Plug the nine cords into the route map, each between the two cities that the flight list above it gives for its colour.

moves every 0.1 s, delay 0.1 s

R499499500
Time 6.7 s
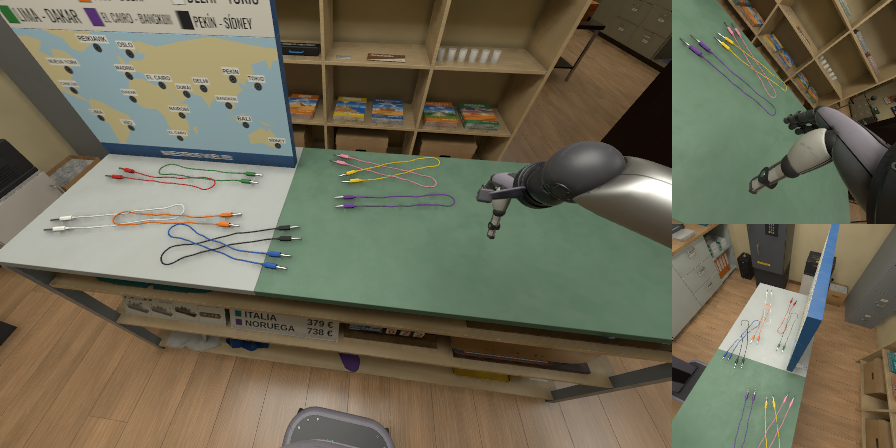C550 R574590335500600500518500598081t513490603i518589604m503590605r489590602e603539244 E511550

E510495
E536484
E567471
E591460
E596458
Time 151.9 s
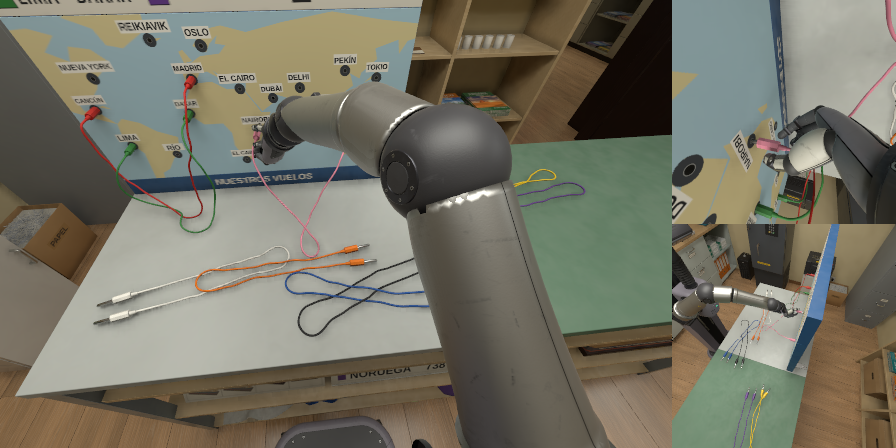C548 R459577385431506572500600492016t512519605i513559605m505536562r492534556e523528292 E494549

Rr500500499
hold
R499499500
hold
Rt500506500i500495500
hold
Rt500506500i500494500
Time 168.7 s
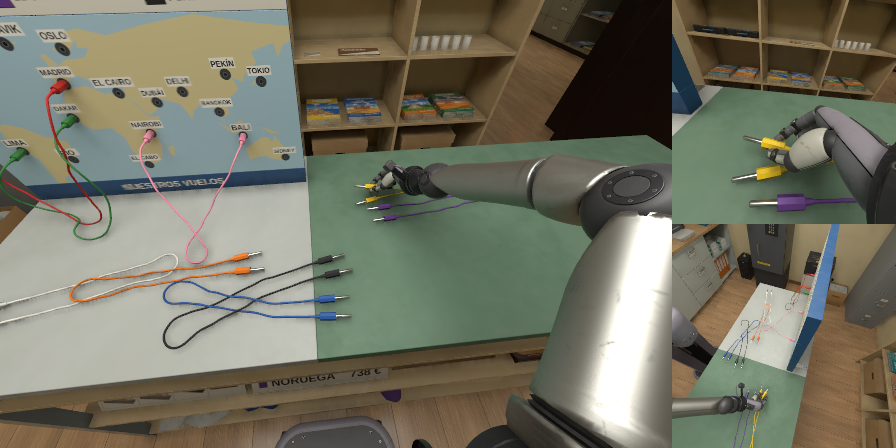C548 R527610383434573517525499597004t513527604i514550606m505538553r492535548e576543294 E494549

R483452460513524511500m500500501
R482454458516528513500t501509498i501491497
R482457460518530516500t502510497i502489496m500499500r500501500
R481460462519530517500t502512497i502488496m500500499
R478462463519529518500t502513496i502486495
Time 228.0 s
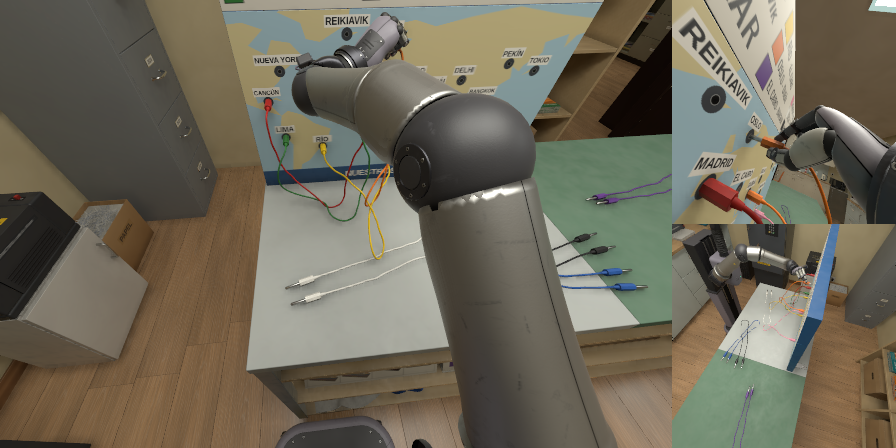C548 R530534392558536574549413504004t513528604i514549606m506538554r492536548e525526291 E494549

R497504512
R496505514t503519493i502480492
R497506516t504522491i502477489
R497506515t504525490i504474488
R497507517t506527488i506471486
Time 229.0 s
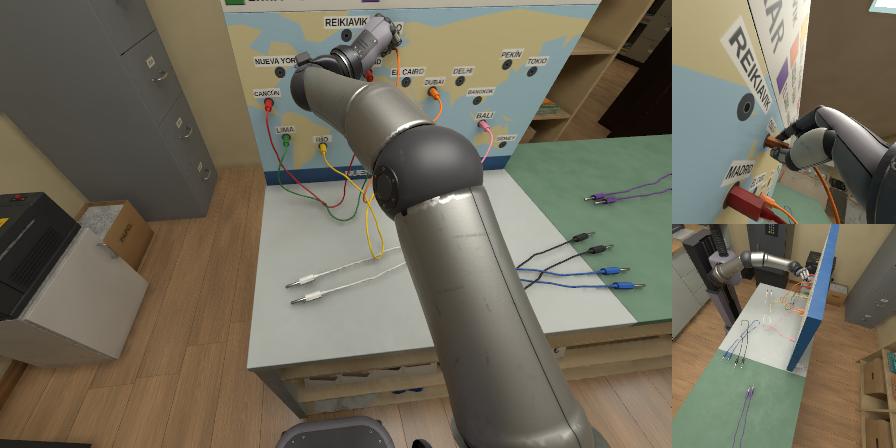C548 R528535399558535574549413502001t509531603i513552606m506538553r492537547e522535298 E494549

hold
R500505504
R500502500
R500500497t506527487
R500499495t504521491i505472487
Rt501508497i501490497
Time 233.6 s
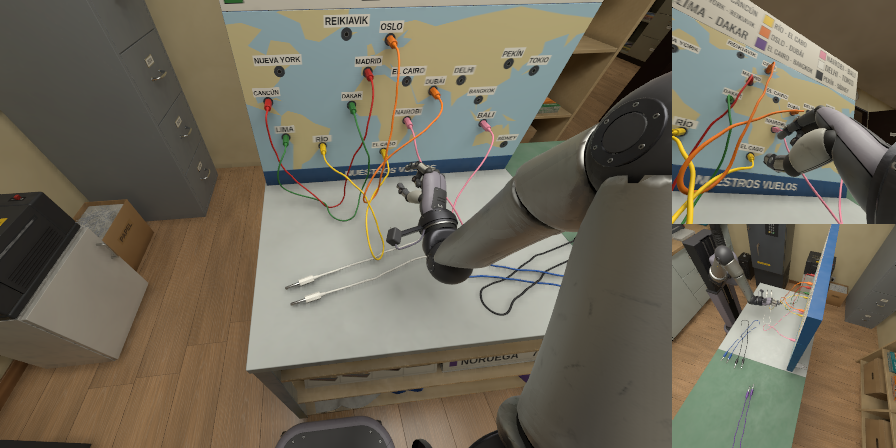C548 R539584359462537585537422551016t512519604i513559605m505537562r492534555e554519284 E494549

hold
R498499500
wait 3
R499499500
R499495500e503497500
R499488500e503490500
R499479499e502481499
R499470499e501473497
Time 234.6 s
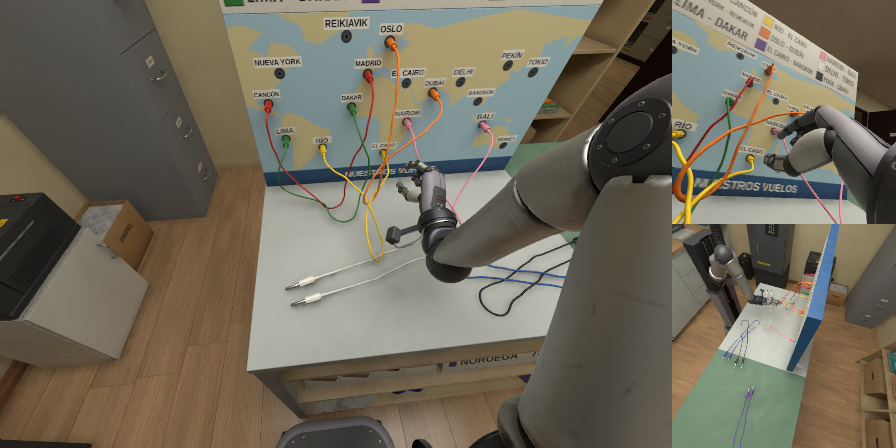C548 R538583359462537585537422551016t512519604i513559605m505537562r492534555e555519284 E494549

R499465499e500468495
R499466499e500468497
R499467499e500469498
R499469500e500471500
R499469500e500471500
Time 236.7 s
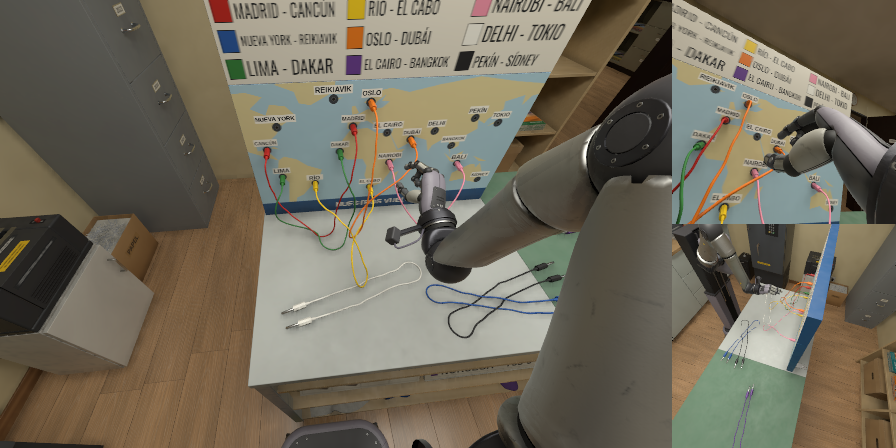C548 R538583359463537585537422551016t512519604i513559605m505537562r492534555e554519284 E494549

B500449501
B500444501
B500438500
B500434500
B500431500
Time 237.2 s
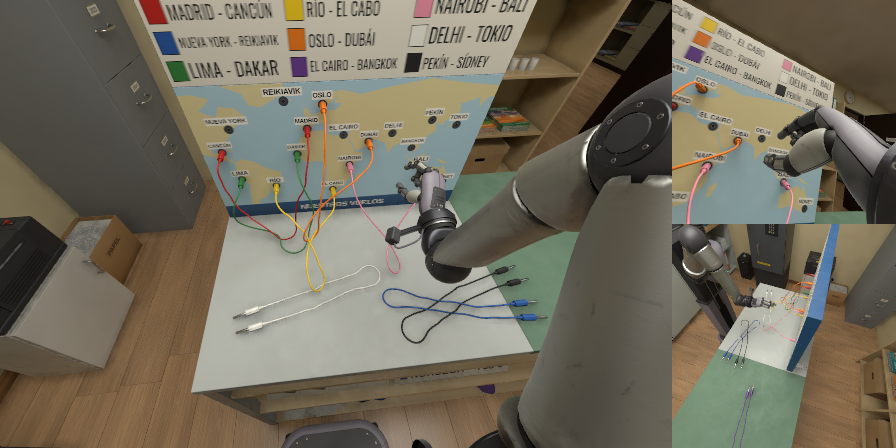C548 R538583359463537585537422551016t512519604i513559605m505537562r492534555e552519284 E494549

B500429501
B500428501
B500428500
B500430500
R499499499 B500433501
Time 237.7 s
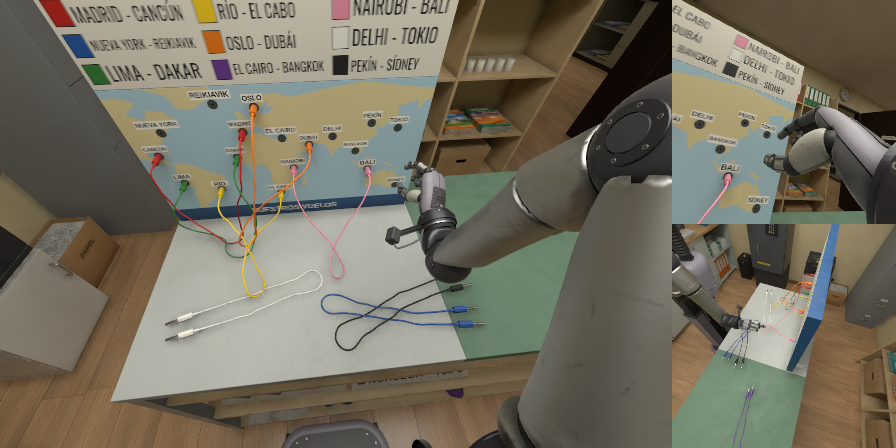C548 R538584359462537585537422551016t512519604i513559605m505537562r492534555e551519284 E494549

B500436501
B500441500
B500447500
B500453500
B500460500
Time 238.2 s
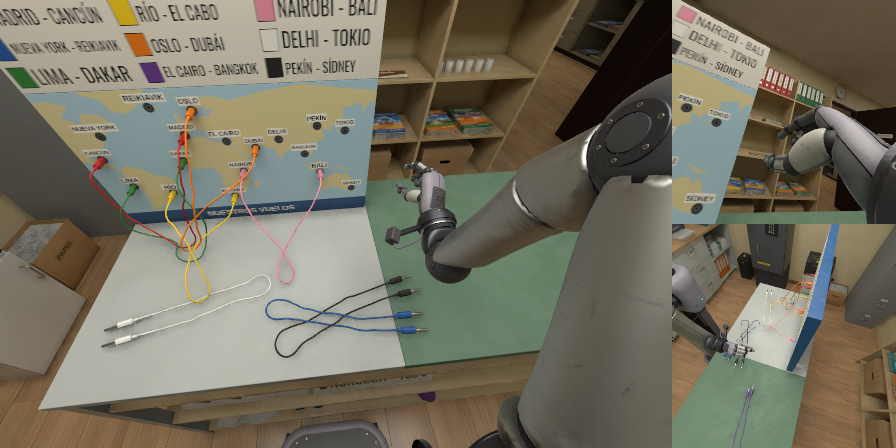C548 R538584359462537585537422551016t512519604i513559605m505537562r492534555e554519284 E494549

B500469500
B500478500
B500486500
hold
hold
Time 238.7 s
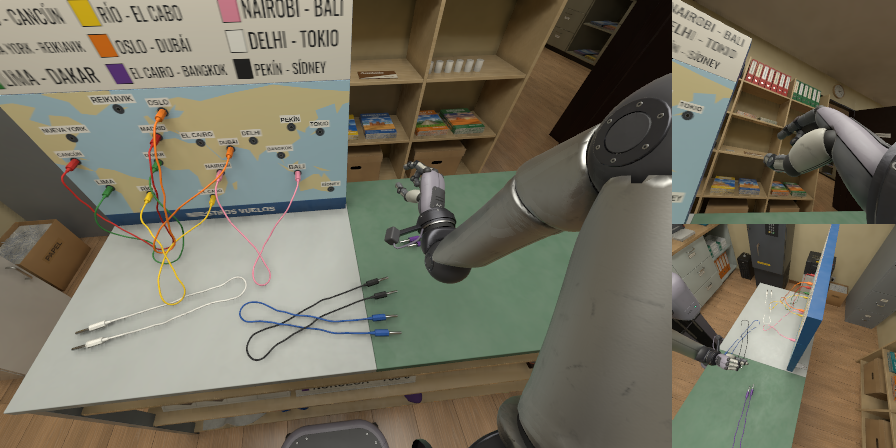C548 R538583359462537585537422551016t512519604i513559605m505537562r492534555e554519284 E494549

hold
hold
hold
hold
hold
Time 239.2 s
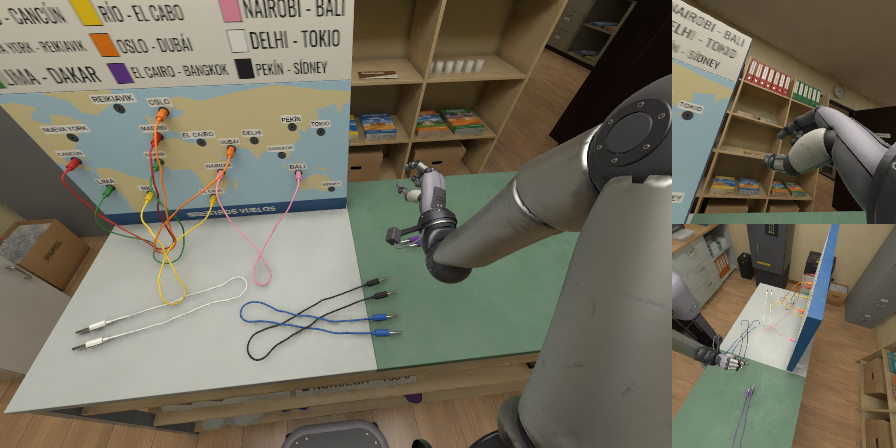C548 R538583359463537585537422551016t512519604i513559605m505537562r492534555e555519284 E494549

hold
R504503501496497500500
R511507502491493500500
R522514505484487501500
R531522506478483501500
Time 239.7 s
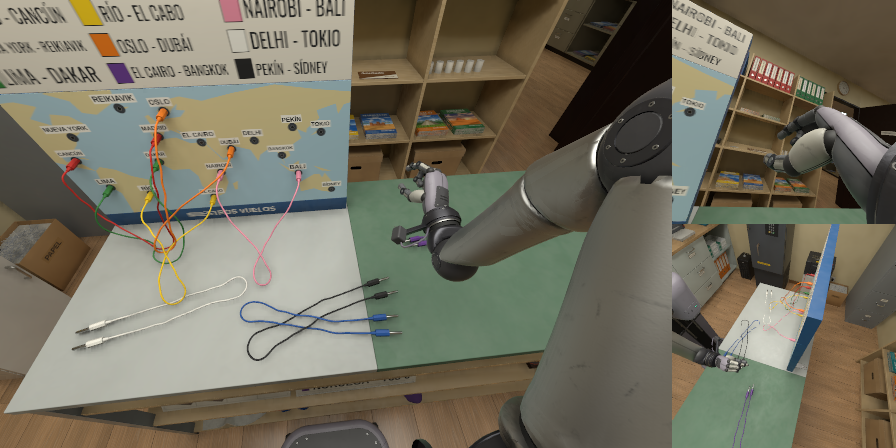C548 R539584359460540583536424554016t512519604i513559605m505537562r492534555e556519284 E494549

R541531508474480501500
R547539509471478500500
R550545509470478500500e531524511
R550549509470478500500e525532521
R548552509471479499500e517541530
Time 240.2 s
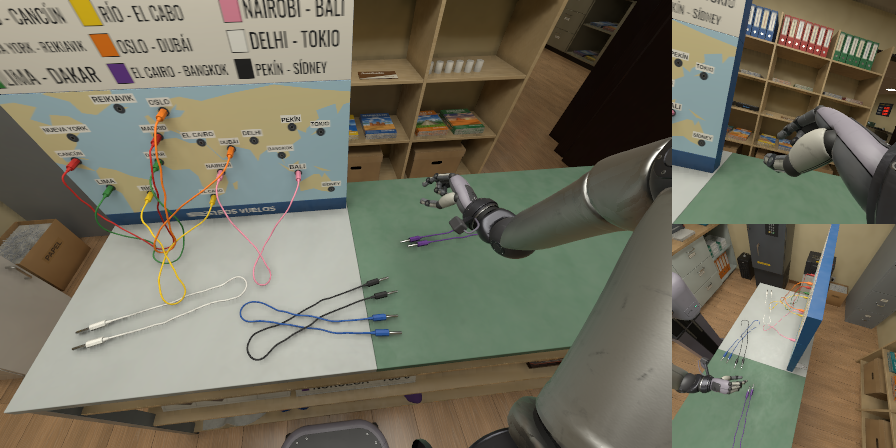C548 R555599362439563548516451585016t512519604i513559605m505537562r492534555e567522283 E494549

R545555508471479499500
R539558507472480500500
R533560506473481500500
R524558504476483500500
R515552503481486500500
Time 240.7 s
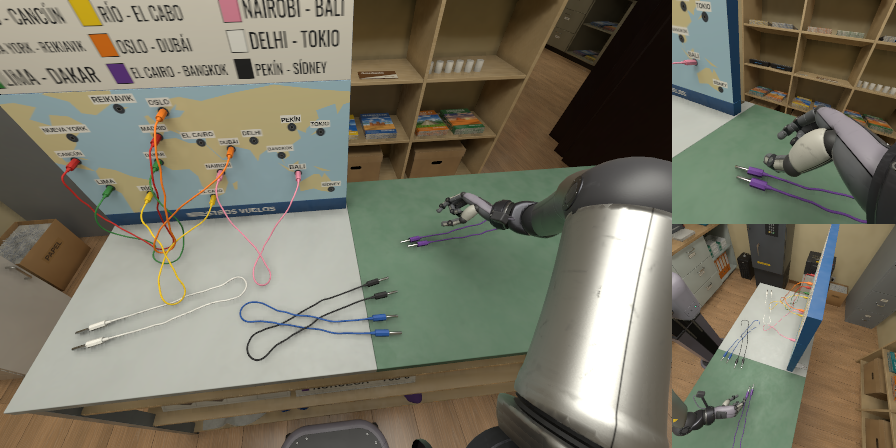C548 R571622364431572503490486598016t512519604i513559605m505537562r492534555e572542296 E494549

R507542501487491500500
R501532499
R499519498
R498510498
R499503499
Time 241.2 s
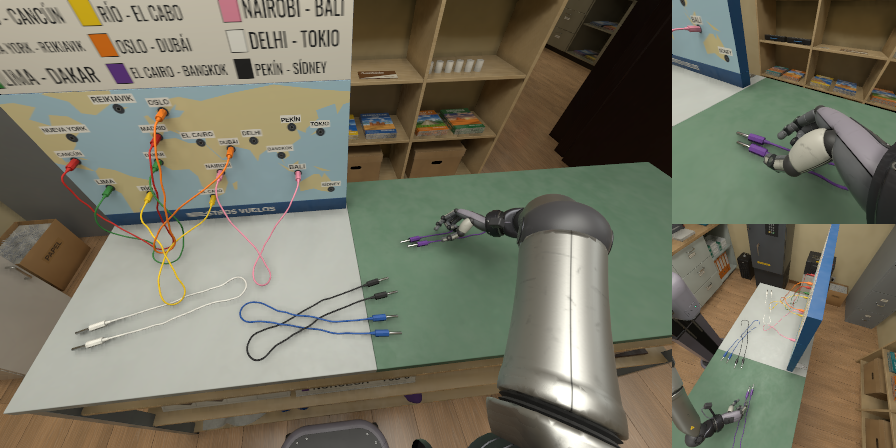C548 R574636364432571485479500598016t512519604i513559605m505537562r492534555e573562302 E494549

hold
hold
hold
R495503499501501499500t501503500i500497500
R491507499501503499500t501508498i501492498m500500499r500500499
R488512499500504499500t500503500i500497500m500499500r499500500
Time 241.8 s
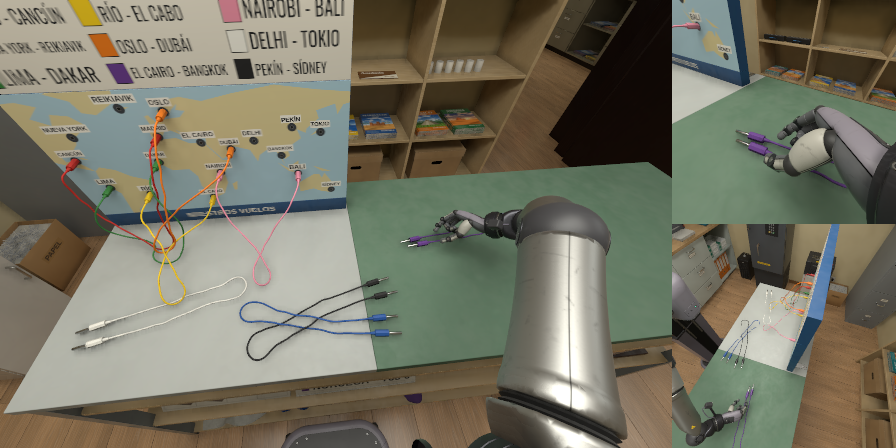C548 R574637364432572486480500598014t512521604i513557605m505537562r492534555e573563302 E494549

R489516499500504499500t500500501i500501500m500499500r500500501
R492518499m500500501r500500501
R496518499
R498516499
R498513500
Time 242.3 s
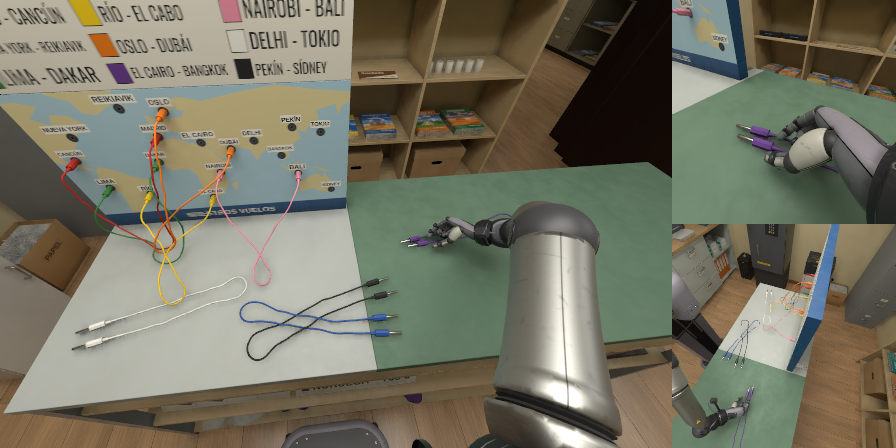C548 R571644364432572489484500599012t513522605i513556605m505536563r492534556e571564303 E494549

R496509500
R492505501
R488502500
R485501498t499500499
R487500499
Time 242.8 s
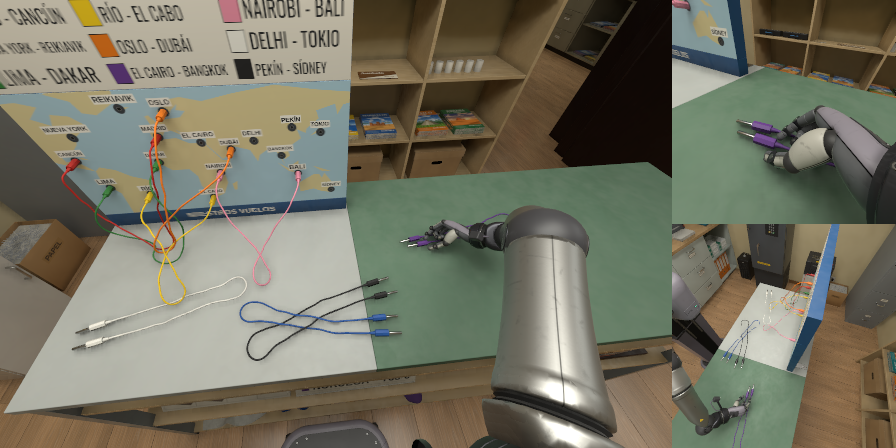C548 R569647365432572489484500599012t514522605i513557605m505537563r492534556e571567304 E494549

hold
hold
Rt498499500
R498500500i499500500
Rt499503500i500496500
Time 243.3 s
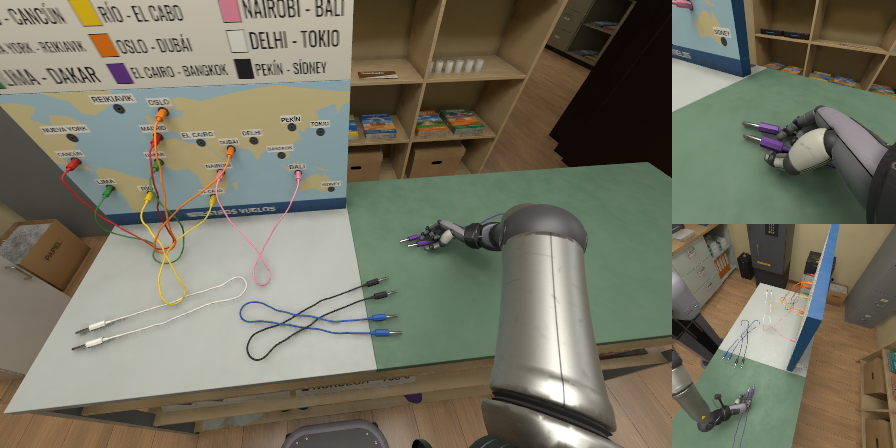C548 R566647365432572489484500599012t513522604i513556605m505537563r492534556e569566304 E494549

hold
Ri500496500
Rt499504500i500496500
Ri500496500
Rt499504500i500495500
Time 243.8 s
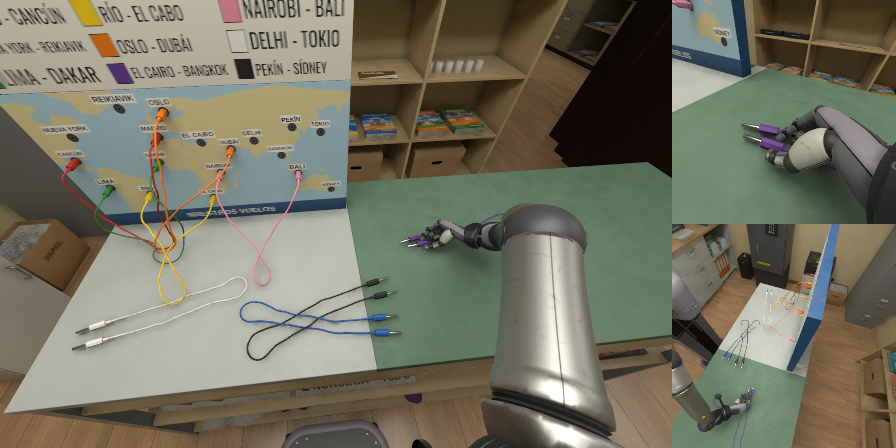C548 R566647365432572489484500599007t513525604i513552605m505537563r492534556e569566305 E494549

Rt499500500i500495500
Rt500505498i501495498m500500499r500500499
Rt500511497i502490496m500500497r500500497
Rt501517495i503486494
Rm500500497
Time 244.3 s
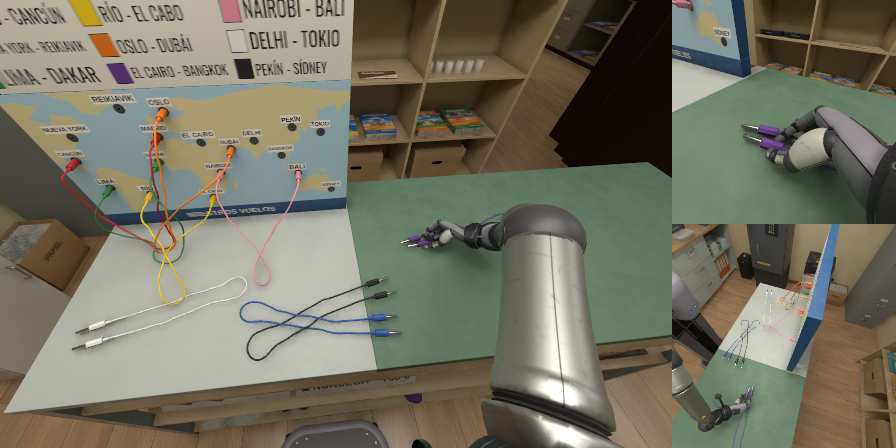C548 R566647365432572489484500599005t514526604i513549605m505537562r492534555e569566304 E494549

Rt500516495i502486495m500500497r500500498
Rt500515495r500500498
Rm500500497r500500498
hold
Rm500500497r500500498
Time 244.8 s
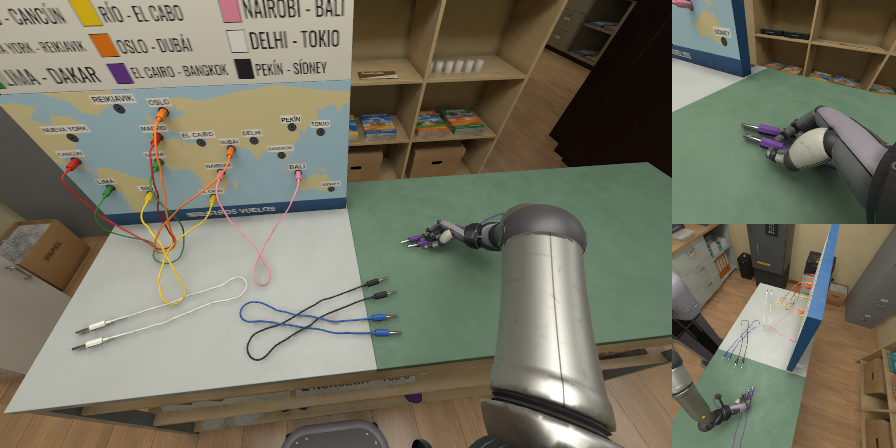C548 R566647365432572489484500599003t514527604i514549605m505537557r492534551e569566305 E494549

hold
R499497500
R499491500i502486494m500501498r500501498
R499481500t500513496i501488495
R498468499t501508497i501492497e501472495
R493458495499503503500t501506498i501494498r500501499e500461492
R484451490496509508500
